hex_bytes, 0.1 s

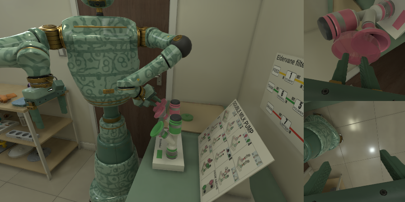R -352 276 479, 1 100 1, -24 1 -97, 94. L 26 330 731, 64 58 51, -70 71 9, 22. Base. Camera 1366, 0 40 91, 100 0 0

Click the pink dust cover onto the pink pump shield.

8008008008008008002417FF8638068738097ACFF3800800800
